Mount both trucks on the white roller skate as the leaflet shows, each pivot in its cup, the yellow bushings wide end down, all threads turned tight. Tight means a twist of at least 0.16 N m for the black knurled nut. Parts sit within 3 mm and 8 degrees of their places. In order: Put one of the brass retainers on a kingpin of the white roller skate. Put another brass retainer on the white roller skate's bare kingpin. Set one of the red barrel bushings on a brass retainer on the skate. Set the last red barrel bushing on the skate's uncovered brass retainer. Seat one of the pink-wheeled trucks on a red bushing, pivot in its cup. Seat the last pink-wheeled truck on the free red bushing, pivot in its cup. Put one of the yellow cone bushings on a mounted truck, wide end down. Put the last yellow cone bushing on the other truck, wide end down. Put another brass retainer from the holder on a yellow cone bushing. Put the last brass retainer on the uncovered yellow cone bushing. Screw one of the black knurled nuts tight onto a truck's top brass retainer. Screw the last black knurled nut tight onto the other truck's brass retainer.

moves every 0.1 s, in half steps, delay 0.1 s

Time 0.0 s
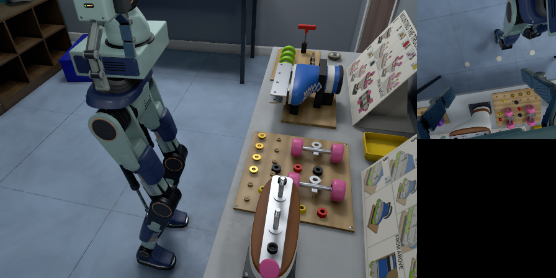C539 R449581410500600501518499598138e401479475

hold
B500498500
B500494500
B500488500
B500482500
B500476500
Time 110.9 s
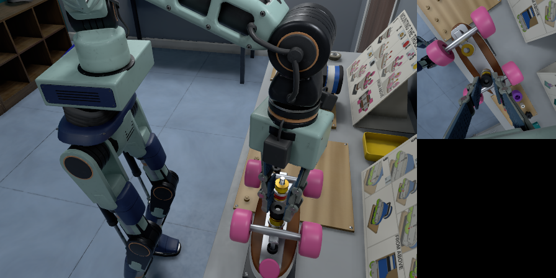C539 R526608340500600501578501437026e451514377

R501504498500608500500
R501504498500610500500
R501504498498608499500
R501504498498586499500e520478523
R500506500500560500500e537470538
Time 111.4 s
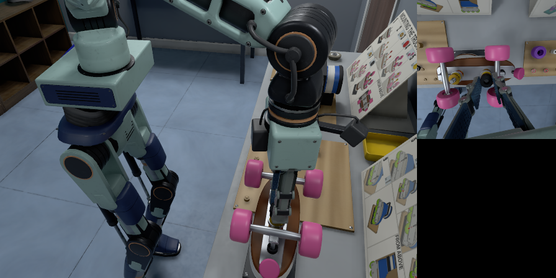C539 R526608339500600500478500402026e454510382

R501504498500536500500e535474534
hold
R501504498500504500500
hold
hold
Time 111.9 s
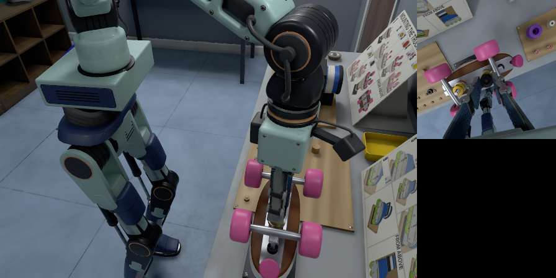C539 R526608339500600500457501410026e459506386

R501504498500500500510
R501504498500500500509
hold
hold
R498498499
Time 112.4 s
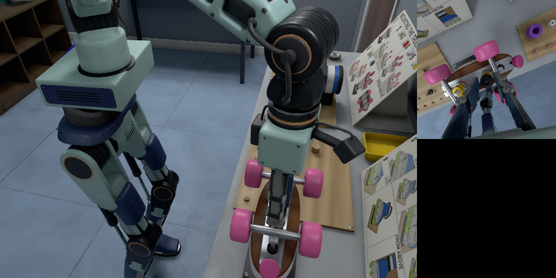C539 R526608339500600501457501410035e459507386

hold
hold
hold
R500500500500462500500e483516481
R500500500500424500500e464530463
R498500499500406500500e460538459
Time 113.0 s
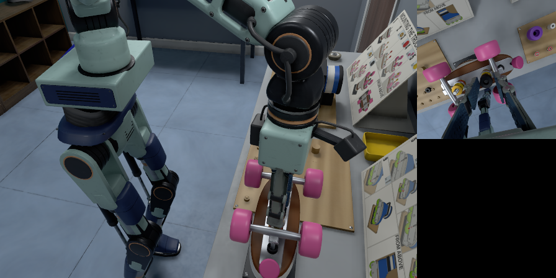C539 R526608339500600500476500403035e455510382

R500500500500396500500
R502500501500390500500
R502500501500390500500
R500500500500390500500
R500500500500390500500
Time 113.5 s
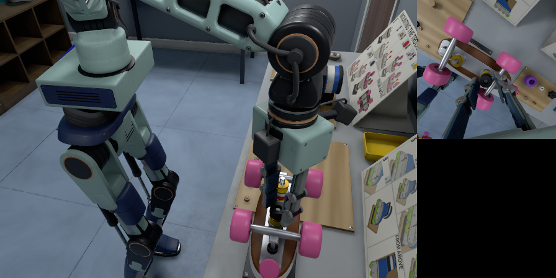C539 R526608339500600500561500421035e450516376

R498500499500390500500
R500500500500392500500
R500502500500392500500
R500502500500390500500e494514490
R500500500500390500500
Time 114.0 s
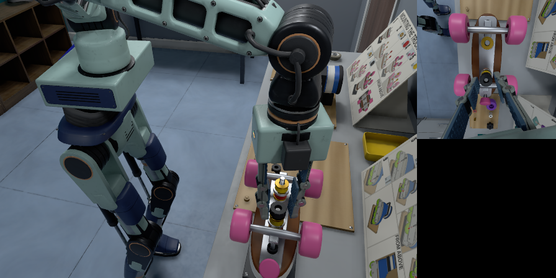C539 R526608339500600500597500523035e446522372

R502498501500390500500
R500500500500392500500
R498500499500390500500
R499502502500390500500
R502500501500392500500
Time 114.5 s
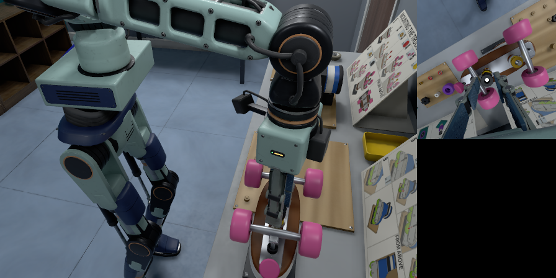C539 R526608339500600501538499593035e444526370

R500500500498390499500
R498500499498390499500
R500500500500390500500
R502500501500390500500
R502502501500390500500e500502500
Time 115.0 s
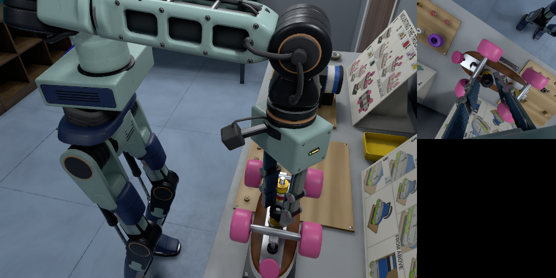C539 R526607339500600501440500580035e443531368

R500500500500390500500
R500498500498388499500
R500500500498390499500e499494502
R498500499498390499500
R500498500500392500500
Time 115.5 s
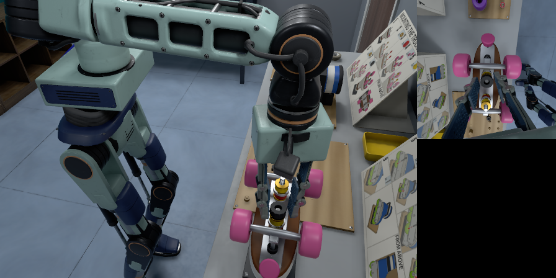C539 R526608339500600500401500487035e443532367

R500500500500392500500
R500500500500392500500
R499500502500414500500e498520495
R501500503500438500500e500574482
R501502503500466500500e496600480
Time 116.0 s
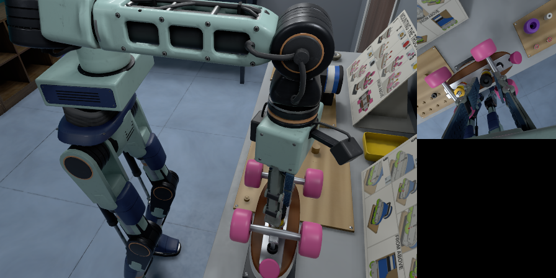C539 R526607339500600500460500408035e442542365

R499504497
hold
hold
hold
R500500500500500500465
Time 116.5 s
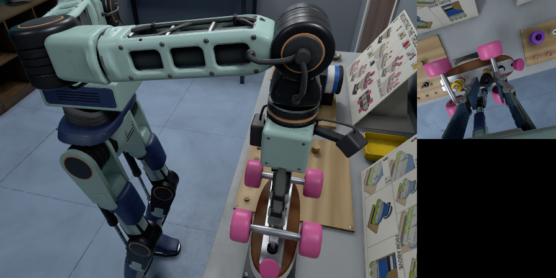C539 R526607339500600500469500405035e442549364

hold
hold
hold
hold
hold
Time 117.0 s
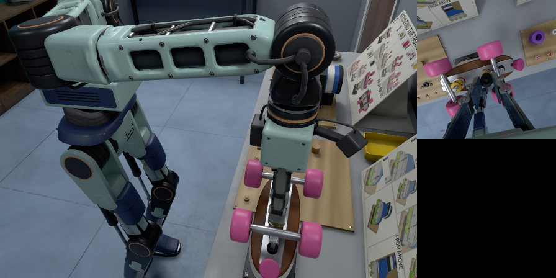C539 R526607339500600500469500405026e442549364

hold
hold
R500500500500538500500e498472504
R500500500500576500500e497434512
R500500500500594500500e501410521
R500500500500604500500e508416524
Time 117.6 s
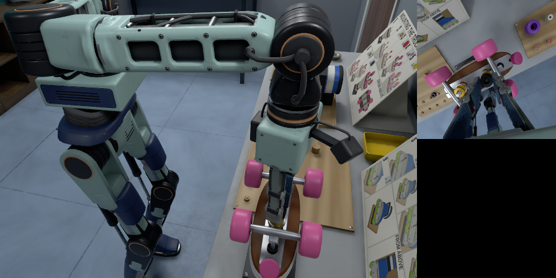C539 R526607339500600500436501423026e442537366

R500500500500608500500
R501500498500608500500
R501500498502610501500
R501500498502608501500
R501500498500606500500
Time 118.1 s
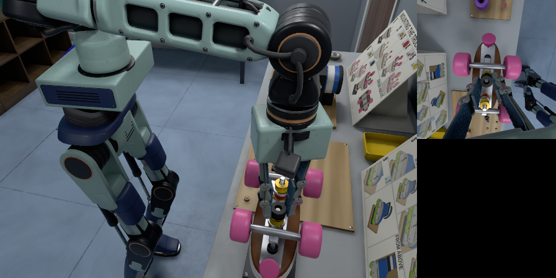C539 R526608339500600501400500505026e443529369

R501500498500608500500e509472513
R501500498500610500500
R501500498499610502500
R501500498501610503500e510488507
R501500498502608501500
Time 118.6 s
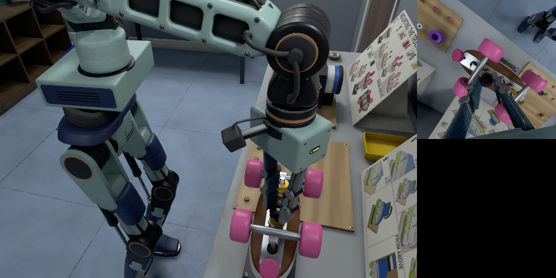C539 R526608339500600500453500588026e445522372

R501498498500608500500
R501498498500608500500
R501498498500608500500
R501498498500608500500
R501498498500610500500
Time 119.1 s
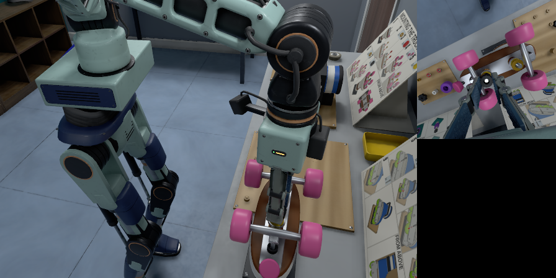C539 R526608339500600500551500586026e448517375

R501498498500608500500
R501498498501608498500e505492507
R501498498500608500500e500500500
R501498498500606500500
R501498498501608498500e500498500
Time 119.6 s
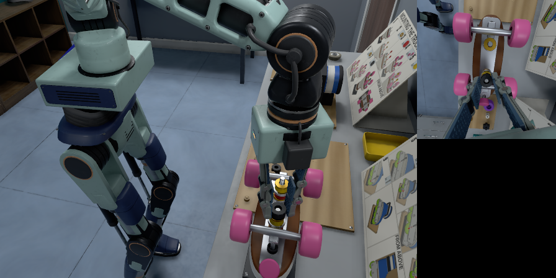C539 R526608339500600501599500489026e451514378

R501498498500610500500e498502499
R501498498500610500500e496504498
R501498498500608500500
R501498498500608500500
R501498498500608500500
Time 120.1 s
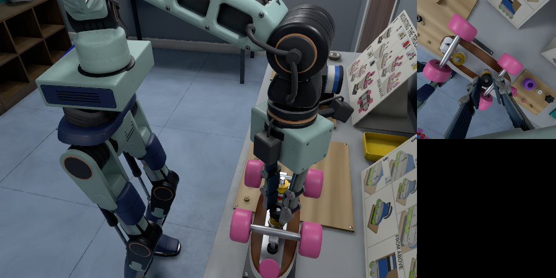C539 R526608339500600501550500413026e451514378

R501498498500602500500
R501498498500582500500
R501498498500556500500
R500500500500544500500e532474531
R499498497502530501500e536472535
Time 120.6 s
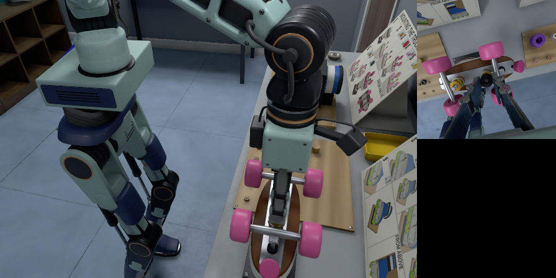C539 R526608339500600500470500405026e454510382

R500498496500514500500
R500498496500504500510
R499498497500500500509
hold
hold
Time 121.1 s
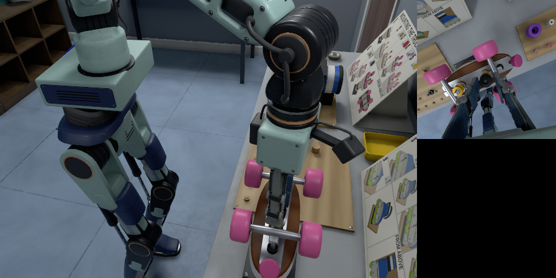C539 R526608339500600501456501410035e459506386

R500500500
hold
hold
R500500500500494500500
R500500500500462500500e478514481
R500500500500428500500e462530464
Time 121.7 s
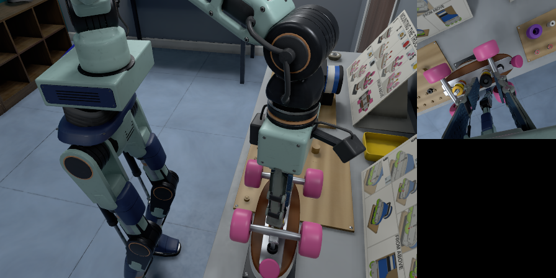C539 R526608339500600501468501405035e457508384

R498500499501406498500e459536461
R500500500499396497500
R500500500498392499500
R502500501498390499500
R500502500500392500500
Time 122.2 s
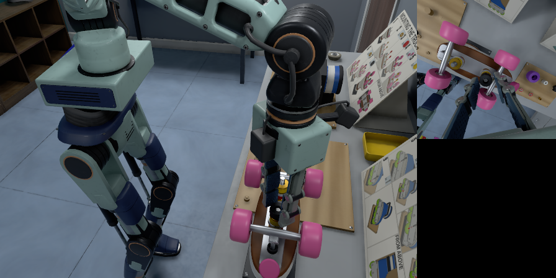C539 R526608339501600501561500420035e449515377

R500502500500392500500
R500500500500390500500
R500500500498392499500
R500500500498392499500
R500500500500390500500
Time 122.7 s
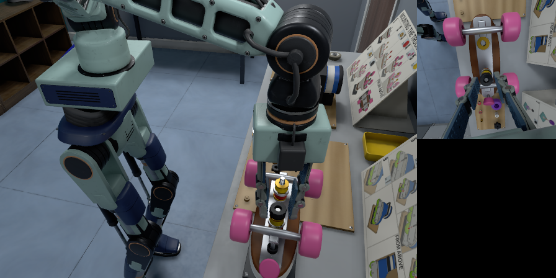C539 R526608339501600500600499502035e447520373

R500502500500392500500e493516492
R500502500498392499500
R500500500498390499500
R500500500500392500500
R500500500500390500500
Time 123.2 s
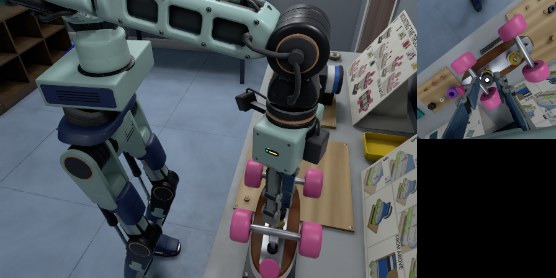C539 R526608339501600501548499587035e444525370

R500500500498390499500
R500500500498390499500
R500500500500392500500
R500502500500392500500
R500500500498390499500
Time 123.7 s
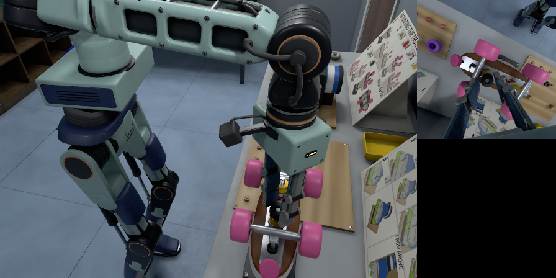C539 R526608339501600501449499586035e443531368

R500500500498392499500e500500500
R500500500498392499500
R502500501498390499500e501504498
R500500500500390500500e504496502
R500500500500390500500
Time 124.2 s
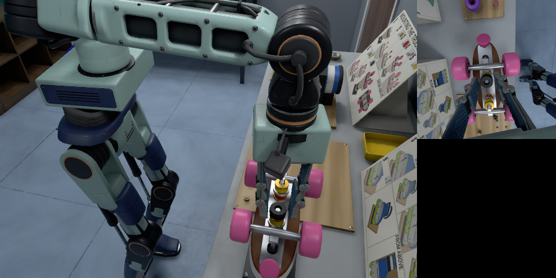C539 R526608339500600501401500488035e443532367

R500500500498390499500
R500500500499392497500
R500500500499398497500
R500502500500418500500
R500500500500442500500e500532491
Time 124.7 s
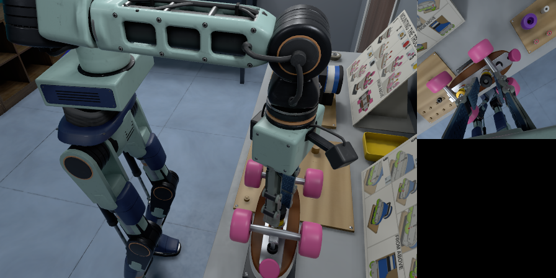C539 R526608339501600501447501415035e442535366

R501500503500462500500e498586481
R497502501498482499500e500588482
hold
hold
hold
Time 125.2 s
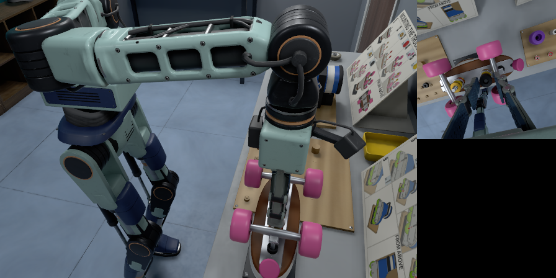C539 R526608339501600500469501405035e441549363

hold
R500500500500500500465
hold
hold
hold
hold
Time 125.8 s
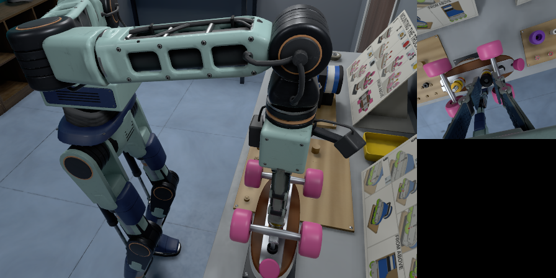C539 R526608339501600501469501405026e441549363

R500500500
hold
hold
R500500500500536500500e498470504
R500500500502576501500e501430512
R500500500502596501500e506408520
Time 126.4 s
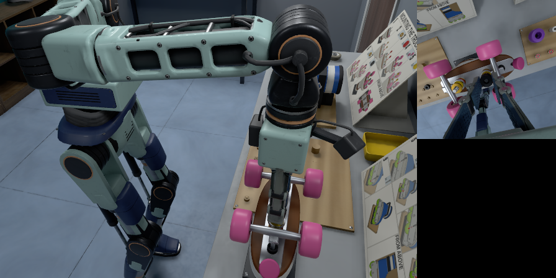C539 R526608339501600500459501409026e441547364

R501500498502606501500e512412526
R501500498501608503500
R501498498501610503500
R501498498500608500500
R501498498499608502500
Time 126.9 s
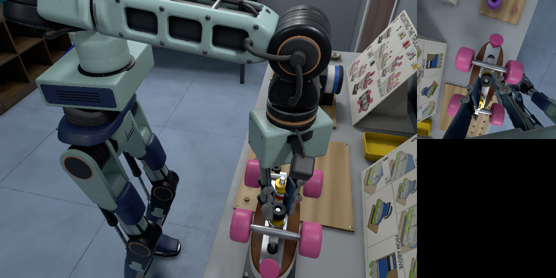C539 R526608339501600501401501485026e443529369

R499498497499610502500
R499498497500610500500
R499498497502608501500
R501498498501610503500
R501498498501610503500
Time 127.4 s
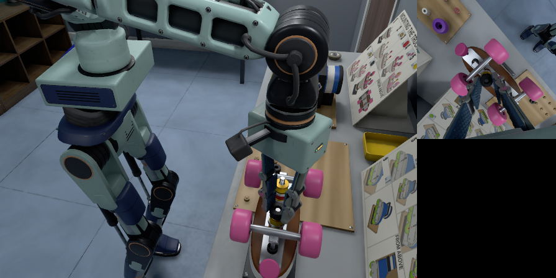C539 R526608339501600501445500583026e445522372

R499498497502610501500
R499498497502608501500
R499498497502610501500
R501498498502610501500
R501498498502610501500
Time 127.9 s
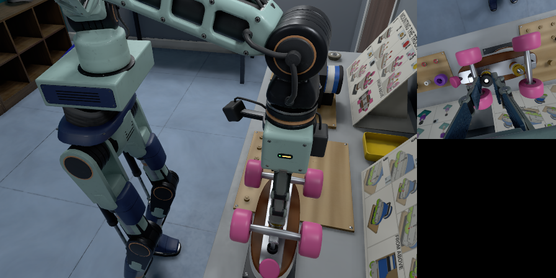C539 R526608339501600501535499594026e447518374

R501498498502610501500
R500498500500608500500e506486510
R500498500500608500500
R501498498502610501500e500500500
R501498498502608501500e497506496
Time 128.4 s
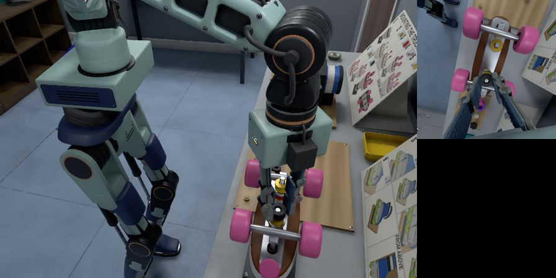C539 R526608339501600501600499506026e450514377

R501498498500608500500e496502498
R500498500500608500500
R501498498500610500500e501498503
R501498498502610501500e502502501
R501498498502608501500
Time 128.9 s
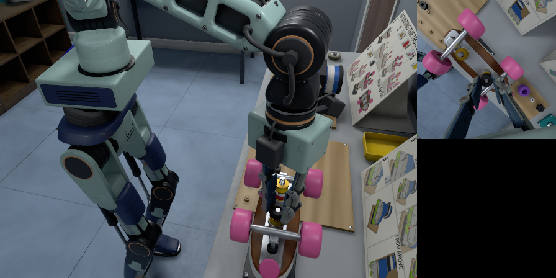C539 R526608339501600500556500417026e450514378

R501498498502608501500
R501498498500604500500
R501498498500582500500
R500500500501556503500e525480523
R499498497502542501500e540470537
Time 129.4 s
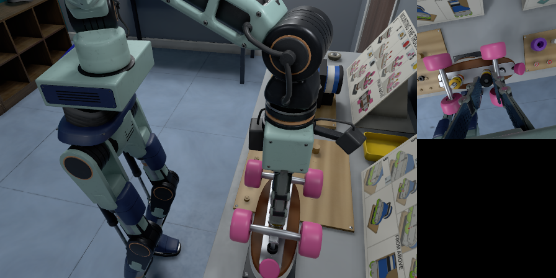C539 R526608339501600501475501403025e453510381

R500496496502524501500
R500496496500508500500
hold
hold
R499496497498498499510
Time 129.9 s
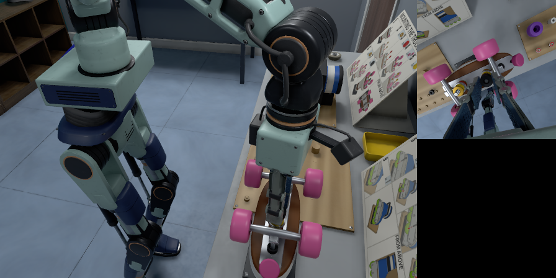C539 R526608339501600502455502411026e458507385

hold
R499498497
hold
hold
hold
hold
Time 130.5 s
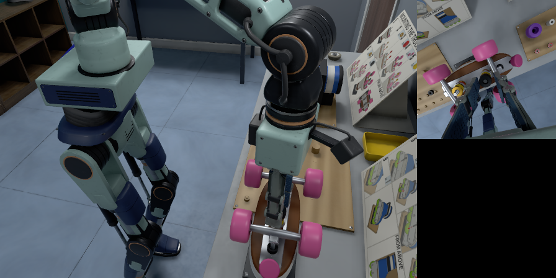C539 R525608339501600501456501410036e458506386

hold
R500500500500462500500e484514482
R500500500500424500500e466530464
R498500499500406500500e462538460
R500500500499396497500
R500500500499392497500
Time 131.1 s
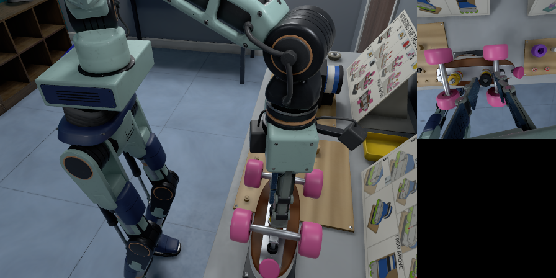C539 R525608339501600501512501401036e451513378

R500500500498390499500
R500502500498392499500
R500502500500392500500
R500500500500390500500
R501500498498392499500
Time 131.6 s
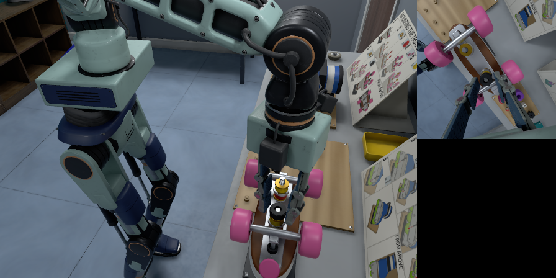C539 R525608339501600501587500452036e447518374

R498500499498392499500
R499502502498390499500e493514492
R500500500498390499500
R500500500498392499500
R500502500500390500500
